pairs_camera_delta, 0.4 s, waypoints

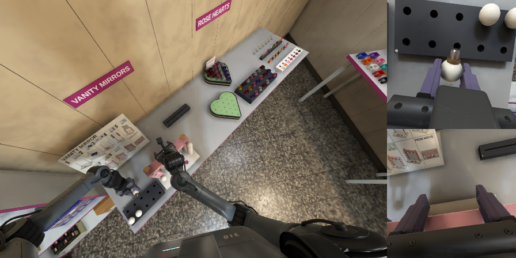R -172 111 720, -43 -12 89, 71 -65 26, 80. L -370 398 820, 27 65 71, -77 59 -24, 35. Base. Head -10 68. Camera 988, 0 -37 -93

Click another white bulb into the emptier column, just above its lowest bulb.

R: position x=+3 y=+5 z=+3 rotation rx=-0.5 ry=+0.3 rz=-0.2 | L: position x=+57 y=-21 z=-45 rotation rx=-3.5 ry=-12.9 rz=-36.7 grip=-35 | base forward=+0 left=+0 turn_left=+0.0 | head pan=+0.1 tilt=+0.0
